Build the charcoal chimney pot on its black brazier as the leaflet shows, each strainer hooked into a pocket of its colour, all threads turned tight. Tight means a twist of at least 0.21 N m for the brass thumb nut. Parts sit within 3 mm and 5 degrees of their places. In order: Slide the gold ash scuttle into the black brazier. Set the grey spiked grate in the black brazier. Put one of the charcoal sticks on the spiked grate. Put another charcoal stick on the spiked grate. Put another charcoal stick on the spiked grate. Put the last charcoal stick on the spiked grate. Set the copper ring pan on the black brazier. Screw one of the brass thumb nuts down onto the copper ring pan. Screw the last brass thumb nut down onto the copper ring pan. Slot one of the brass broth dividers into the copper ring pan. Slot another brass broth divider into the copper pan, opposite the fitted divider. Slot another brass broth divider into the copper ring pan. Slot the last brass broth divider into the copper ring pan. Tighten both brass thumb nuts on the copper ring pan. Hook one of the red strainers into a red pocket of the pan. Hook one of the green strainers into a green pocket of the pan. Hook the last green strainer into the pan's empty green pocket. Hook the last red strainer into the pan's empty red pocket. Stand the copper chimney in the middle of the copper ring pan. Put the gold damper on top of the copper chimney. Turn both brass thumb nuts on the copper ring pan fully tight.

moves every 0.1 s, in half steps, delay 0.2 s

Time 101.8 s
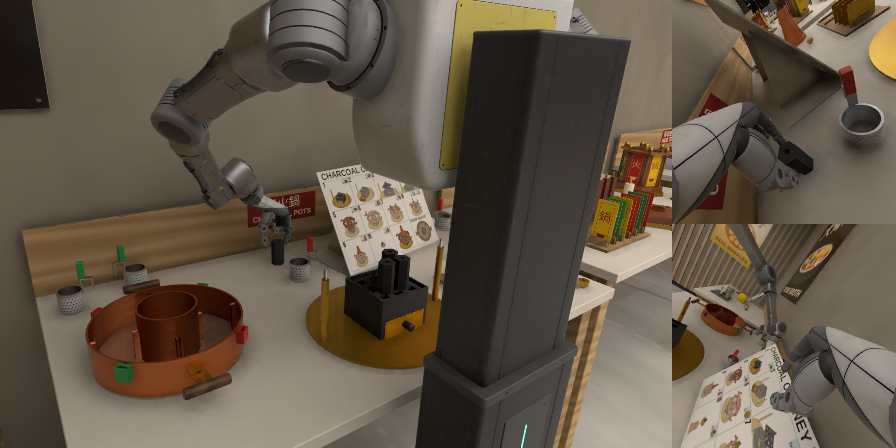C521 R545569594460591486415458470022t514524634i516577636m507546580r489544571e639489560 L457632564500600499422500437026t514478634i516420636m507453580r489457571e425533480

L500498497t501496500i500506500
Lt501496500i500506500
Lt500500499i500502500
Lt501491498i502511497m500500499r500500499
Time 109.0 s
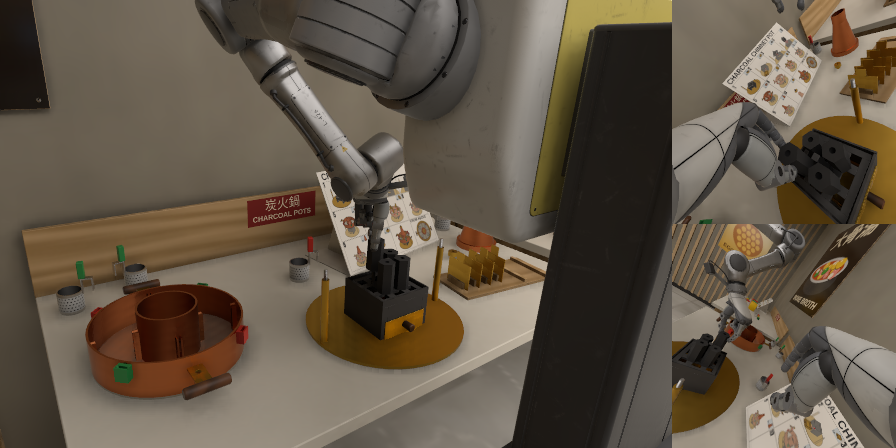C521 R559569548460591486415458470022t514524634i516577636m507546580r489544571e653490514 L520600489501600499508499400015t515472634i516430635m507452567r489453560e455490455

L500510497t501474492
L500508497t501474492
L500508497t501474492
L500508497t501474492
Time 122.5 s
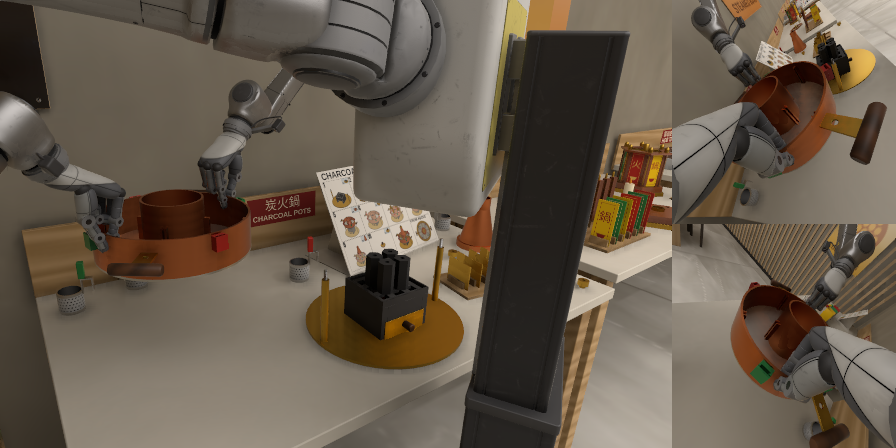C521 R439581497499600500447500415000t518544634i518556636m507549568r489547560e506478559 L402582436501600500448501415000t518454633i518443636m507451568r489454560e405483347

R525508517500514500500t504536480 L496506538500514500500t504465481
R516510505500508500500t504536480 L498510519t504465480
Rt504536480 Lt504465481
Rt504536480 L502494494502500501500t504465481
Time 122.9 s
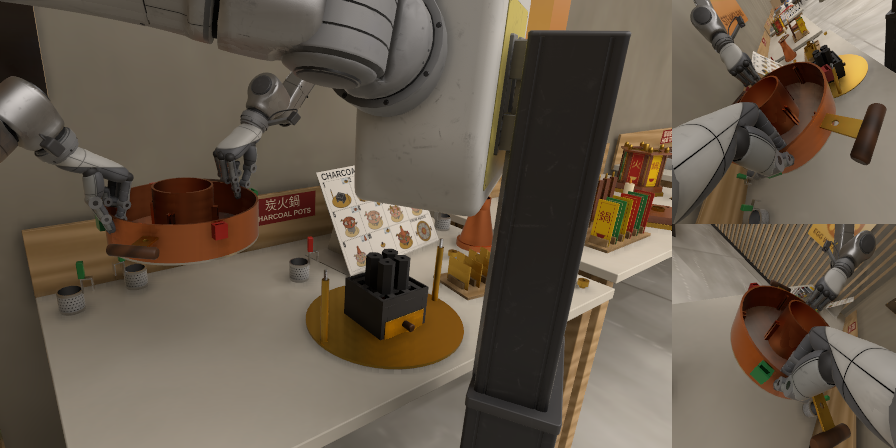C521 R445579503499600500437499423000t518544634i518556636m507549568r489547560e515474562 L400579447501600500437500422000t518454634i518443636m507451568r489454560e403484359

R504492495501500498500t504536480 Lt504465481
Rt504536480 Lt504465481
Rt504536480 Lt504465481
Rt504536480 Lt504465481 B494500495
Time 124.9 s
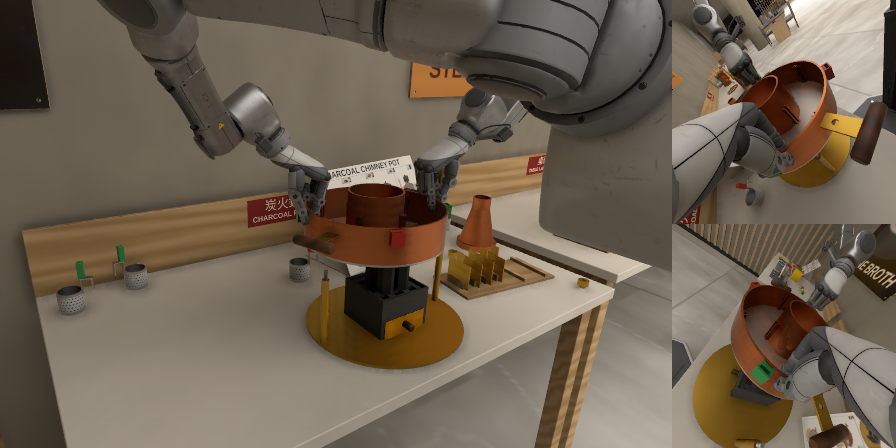C521 R554580493500600500407500463000t518544634i518556636m507549568r489547560e642475512 L487580467500600500407500462000t518454634i518443636m507451568r489454560e447486389

Rt504536480 Lt503465481
Rt504536480 Lt503465481
Rt504536480i508461476 Lt503465481
Rt504536480 Lt503465481
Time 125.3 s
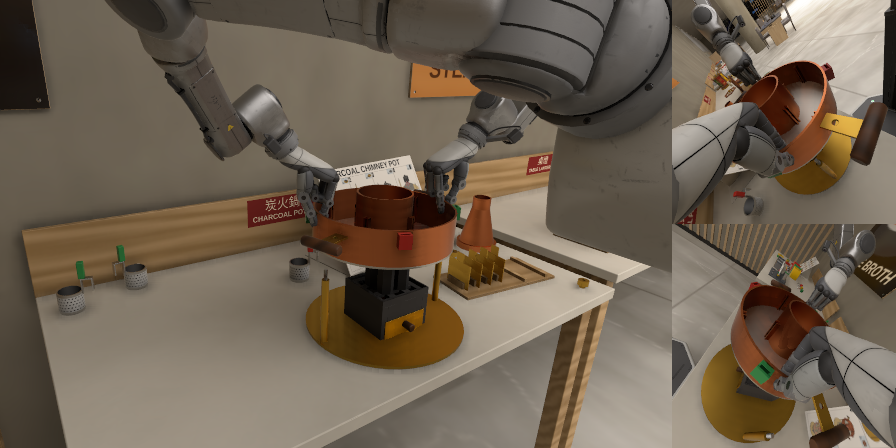C521 R556580493500600500406500465000t518544634i518556636m507549568r489547560e645475510 L489581468501600500407500464000t518455634i518443636m507451568r489454560e449486390

Rt504536480 Lt503465481
Rt504536480 Lt503465481
Rt504536480 Lt503465481
Rt504536480 Lt503465481
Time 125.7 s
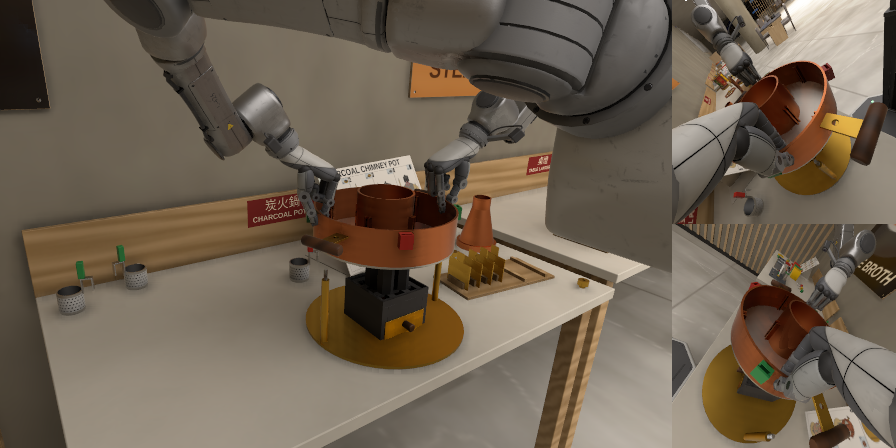C521 R557580492500600500406500465000t518544634i518556636m507549568r489547560e646474510 L490580467500600500407500464000t518455634i518443636m507451568r489454560e449485389

Rt504536480 Lt503465481
R509486495500506500500t504536480 L504484508500506500500t503465481
R521474493500518500500t504536480 L507474533500518500500t503465481
R529484492500528500500t504536480 L512482560502528501500t503465481
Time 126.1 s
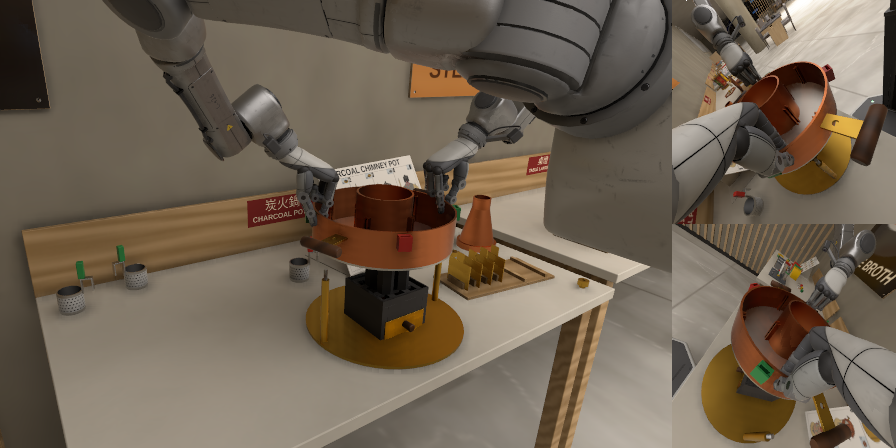C521 R556580493500600500406500465000t518544634i518556636m507549568r489547560e646474510 L489581467501600500407500464000t518455634i518443636m507451568r489454560e449485390

R535510491500534500500t504536480 L514508577502534501500t503465481
R527534488501532498500t504536480 L515534572499534502500t503465481
R516546482501528498500t504536480 L509546553499528502500t503465481
R508538481500520500500t504536480 L503538528502518501500t503465481
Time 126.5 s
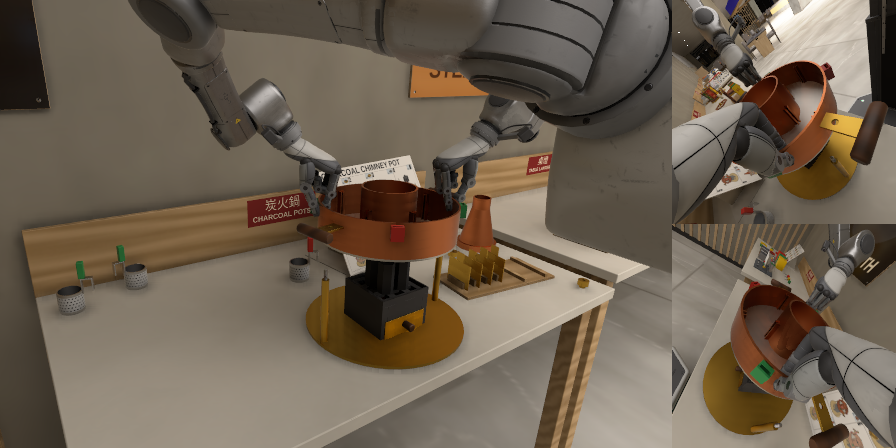C521 R561579492500600500402500482000t518544634i518556636m507549568r489547560e649471508 L491580479501600500402501481000t518455634i518443636m507451568r489454560e455490402

R502522484t504536480 L501522506t503465481
R500508487t504536480 L499506494t503465481
R501500493t504536480 L501500493t503465481
Rt504536480 Lt503465481
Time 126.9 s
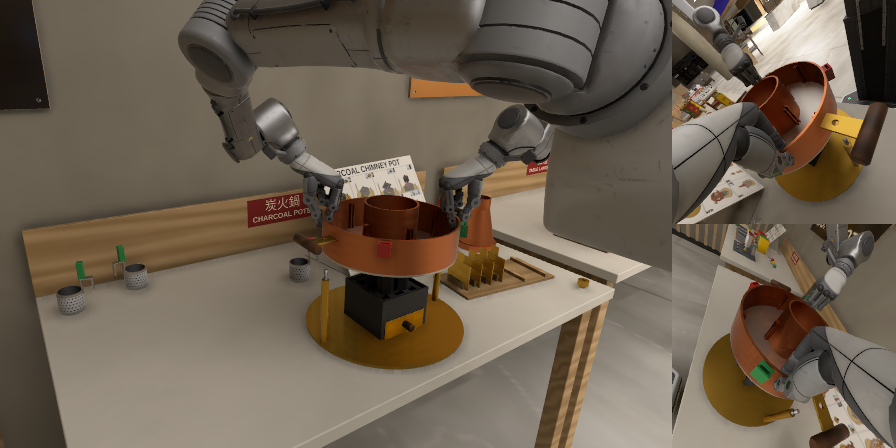C521 R564589490500600499400500497000t518544634i518556636m507549568r489547560e647476510 L492589487501600499400501496000t518455634i518443636m507451568r489454560e463500413

R501494498t504536480 Lt503465481
Rt504536480 Lt503465481
R501494496t504536480 Lt503465481
Rt504536480 Lt503465481
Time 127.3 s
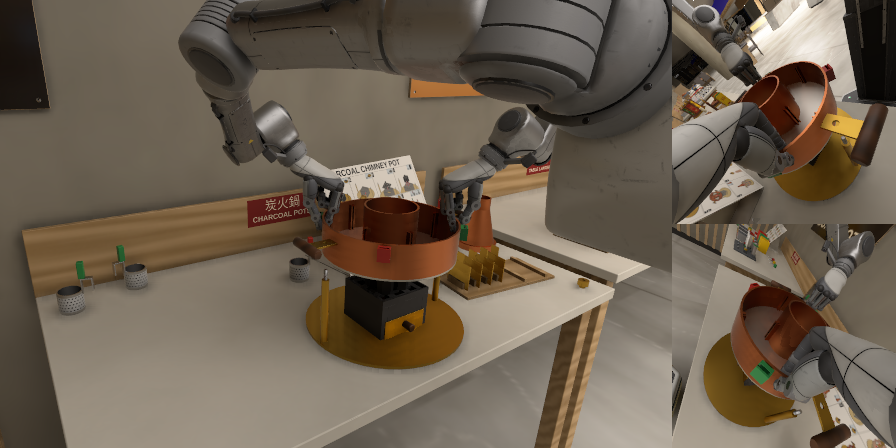C521 R564589489500600500400500497000t518544634i518556636m507549568r489547560e647477510 L492590487501600500400501496000t518455634i518443636m507451568r489454560e463501413

Rt504536480 Lt503465481
Rt504536480 Lt503465481
R499492494t504536480 L499492492t503465481
Rt504536480 Lt503465481
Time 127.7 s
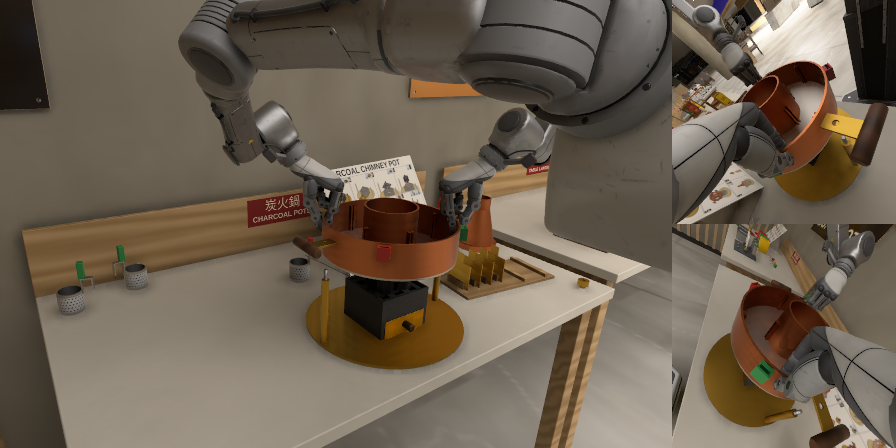C521 R564590489500600500400500497000t518544634i518556636m507549568r489547560e647478510 L492590487501600500400501495000t518455634i518443636m507451568r489454560e463501413

R499492494t504536480 L499492492t503465481
Rt504536480 Lt503465481
Rt504536480 Lt503465481
Rt504536480 Lt503465481
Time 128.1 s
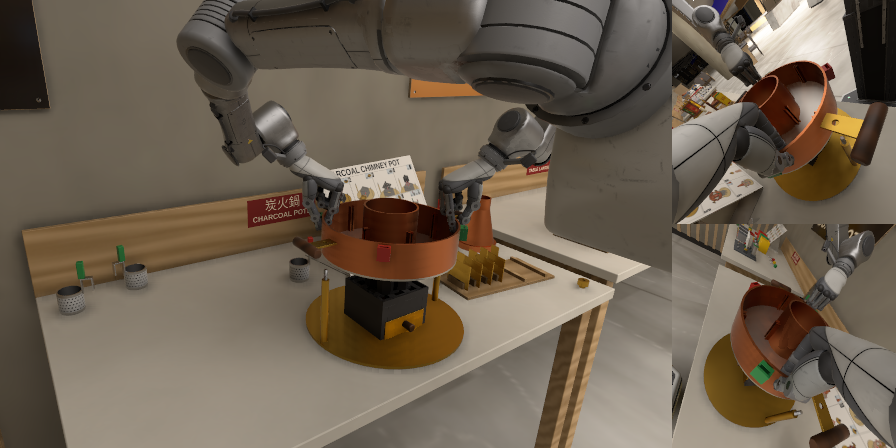C521 R563590489500600500400500497000t518544634i518556636m507549568r489547560e647477510 L492590486501600500400501495000t518455634i518443636m507451568r489454560e462501412

R502500497t504536480 L502498497t503465481
R504508498t504536480 L505508496t503465481
R506518499t504536480 L504520495t503465481
R504528498t504536480 L501528496t503465481
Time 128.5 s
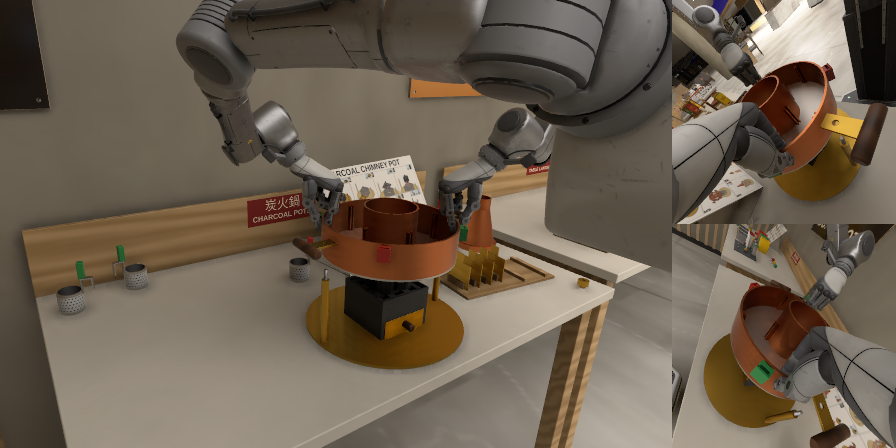C521 R563590489500600500400500497000t518544634i518556636m507549568r489547560e647478510 L492590486501600500400501495000t518455634i518443636m507451568r489454560e462501412

R502532497t504536480 L501530496t503465481i509541474
R500530497t504536480 L501528496t503466481
R501520496t504536480 L499520494t503465481
R501510496t504536480 L501510496t503465481
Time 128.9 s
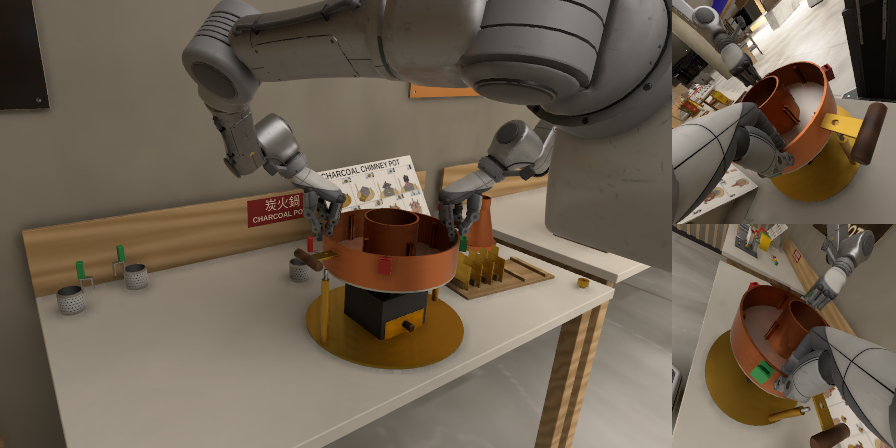C521 R564596489500600500400500497000t518544634i518556636m507549568r489547560e647484511 L492596486501600500400501495000t518455634i518443636m507451568r489454560e463506413

R501502496t504536480 L501502496t503465481
R501498496t504536480 Lt503465481
Rt504536480 Lt503465481
Rt504536480 L501494496t503465481
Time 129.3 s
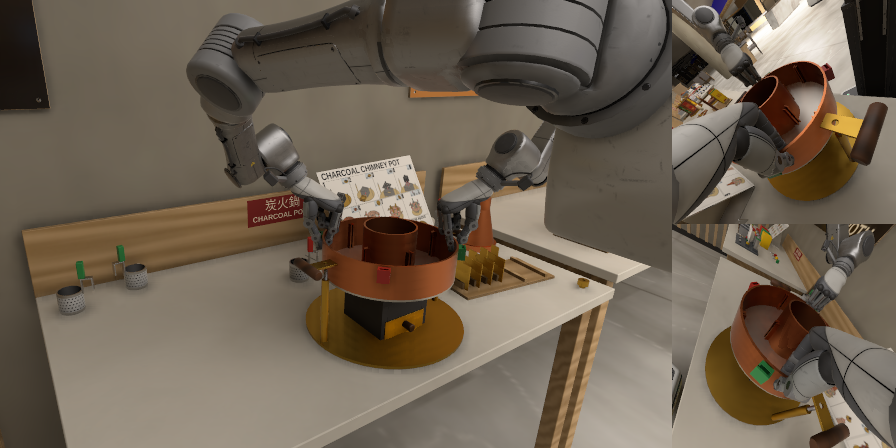C521 R564601489500600500400500497000t518544634i518556636m507549568r489547560e647489512 L492601486501600500400501495000t518455634i518443636m507451568r489454560e464509414

Rt504536480 Lt503465481
Rt504536480 Lt503465481
Rt504536480 Lt503465481
R502496497501500498500t504536480 L501494496t503465481
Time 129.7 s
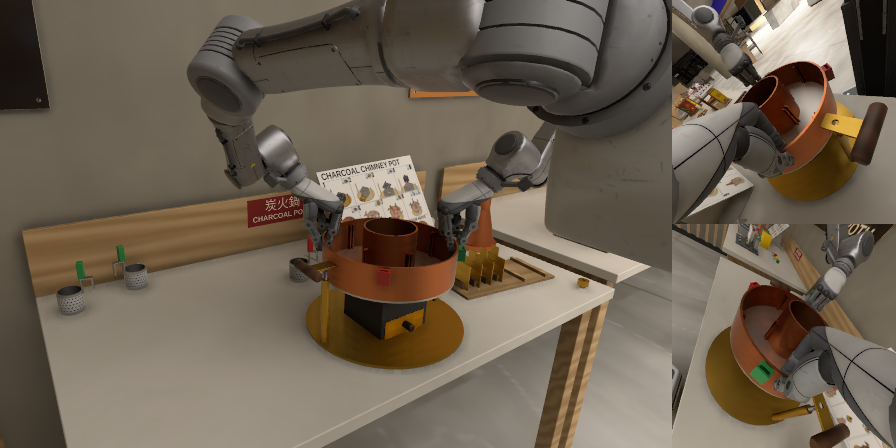C521 R564601489500600500400500497000t518544634i518556636m507549568r489547560e647489512 L492602486501600500400501495000t518455634i518443636m507451568r489454560e464510414

R502500497t504536480 L500498497t503465481
R501502496t504536480 L500502497t503465481
R501502496t504536480 L500504497t503465481
R502504497t505536480 L501504496t503465481
R501504498t505536480 L501502496t503465481
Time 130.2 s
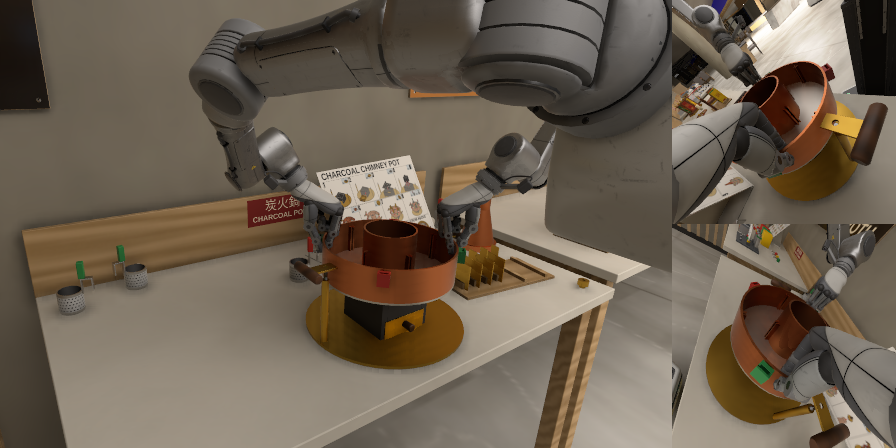C521 R564602489500600500400500497000t518544634i518556636m507549568r489547560e646490512 L492603486501600500400501495000t518455634i518443636m507451568r489454560e465511414

R500504497t505536480 L501502496t503465481
R501502496t505536480 L501504496t503465481
R501504496t505536480 L499504494t503465481
R500504497t505536480e492508501 L499502494t503465481
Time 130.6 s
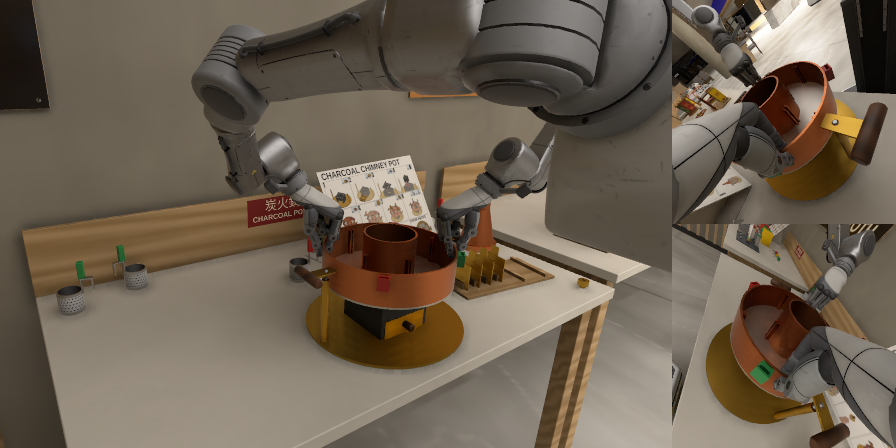C521 R564605490500600500400500497000t518544634i518556636m507549568r489547560e646492512 L492605486501600500400501495000t518455634i518443636m507451568r489454560e465512414

R501504498t505536480e493504502 L499502494t503465481
R501502498500498500500t505536480e494506501 L501504496t503465481
R501502496t505536480 L501504496t503465481
R501504496t505536480 L501504496t503465481
